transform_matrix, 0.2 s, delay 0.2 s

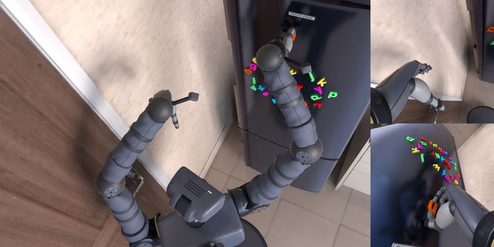R 419 -507 1548, 70 -72 -2, 10 12 -99, 15, tips 18 25 106, 17 66 108, 6 43 71, -10 41 63, -22 39 57. L 367 -52 1439, 0 0 -100, -100 0 0, 96, tips 15 12 123, 21 -106 124, 4 -106 125, -13 -107 122, -28 -104 102. Camera -250 -124 2397, 50 4 -87, -28 -94 -20
right matrix: -0.710 0.098 0.698 0.419 -0.688 0.116 -0.716 -0.507 -0.151 -0.988 -0.015 1.548; gripper: 0.015; thumb: 0.018 0.025 0.106; index: 0.017 0.066 0.108; middle: 0.006 0.043 0.071; ring: -0.010 0.041 0.063; little: -0.022 0.039 0.057
left matrix: 0.002 -1.000 0.002 0.367 -1.000 -0.002 0.000 -0.052 0.000 -0.002 -1.000 1.439; gripper: 0.096; thumb: 0.015 0.012 0.123; index: 0.021 -0.106 0.124; middle: 0.004 -0.106 0.125; ring: -0.013 -0.107 0.122; little: -0.028 -0.104 0.102

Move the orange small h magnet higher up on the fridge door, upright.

right matrix: -0.708 0.092 0.700 0.426 -0.691 0.112 -0.714 -0.503 -0.144 -0.990 -0.016 1.547; gripper: 0.013; thumb: 0.017 0.026 0.106; index: 0.017 0.064 0.108; middle: 0.006 0.043 0.072; ring: -0.010 0.041 0.064; little: -0.021 0.039 0.057
left matrix: 0.001 -1.000 -0.001 0.370 -1.000 -0.001 -0.001 -0.050 0.001 0.001 -1.000 1.438
